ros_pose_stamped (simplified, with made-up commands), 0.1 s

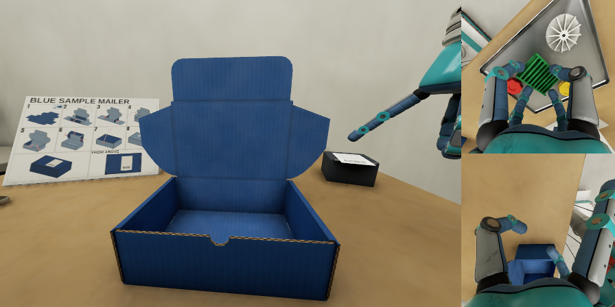R 358 -272 157, -1 0 -100, -65 76 1, 46, tips 0 -30 111, 97 0 108, 0 29 111, -97 0 108. L 384 638 60, 1 0 -100, -12 99 0, 40, tips 0 32 124, 36 0 125, 0 -22 125, -35 0 125. Base. Head 0 14. Camera 171 0 206, 97 0 -25, 0 -100 0
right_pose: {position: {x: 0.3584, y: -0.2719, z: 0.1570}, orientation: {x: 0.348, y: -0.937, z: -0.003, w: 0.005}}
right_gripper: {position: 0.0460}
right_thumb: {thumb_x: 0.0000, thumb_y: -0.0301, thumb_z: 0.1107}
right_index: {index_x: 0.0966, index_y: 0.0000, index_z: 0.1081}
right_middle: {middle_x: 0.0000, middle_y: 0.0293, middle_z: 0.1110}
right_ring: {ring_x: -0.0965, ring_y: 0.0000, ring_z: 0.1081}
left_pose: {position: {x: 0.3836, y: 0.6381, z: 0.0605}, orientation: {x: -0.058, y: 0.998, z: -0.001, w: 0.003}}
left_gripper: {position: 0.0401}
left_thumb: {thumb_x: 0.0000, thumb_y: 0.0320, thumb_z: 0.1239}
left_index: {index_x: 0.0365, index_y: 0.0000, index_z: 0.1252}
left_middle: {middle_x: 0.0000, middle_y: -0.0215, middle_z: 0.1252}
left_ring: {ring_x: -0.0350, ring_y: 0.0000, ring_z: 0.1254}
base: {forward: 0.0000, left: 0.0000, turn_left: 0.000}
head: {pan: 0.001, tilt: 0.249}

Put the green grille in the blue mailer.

right_pose: {position: {x: 0.3582, y: -0.2720, z: 0.1570}, orientation: {x: 0.348, y: -0.937, z: -0.003, w: 0.005}}
right_gripper: {position: 0.0461}
right_thumb: {thumb_x: 0.0000, thumb_y: -0.0308, thumb_z: 0.1109}
right_index: {index_x: 0.0971, index_y: 0.0000, index_z: 0.1076}
right_middle: {middle_x: 0.0000, middle_y: 0.0295, middle_z: 0.1111}
right_ring: {ring_x: -0.0966, ring_y: 0.0000, ring_z: 0.1075}
left_pose: {position: {x: 0.3832, y: 0.6371, z: 0.0622}, orientation: {x: -0.058, y: 0.998, z: -0.001, w: 0.003}}
left_gripper: {position: 0.0329}
left_thumb: {thumb_x: 0.0000, thumb_y: 0.0270, thumb_z: 0.1232}
left_index: {index_x: 0.0242, index_y: 0.0000, index_z: 0.1223}
left_middle: {middle_x: 0.0000, middle_y: -0.0192, middle_z: 0.1251}
left_ring: {ring_x: -0.0239, ring_y: 0.0000, ring_z: 0.1223}
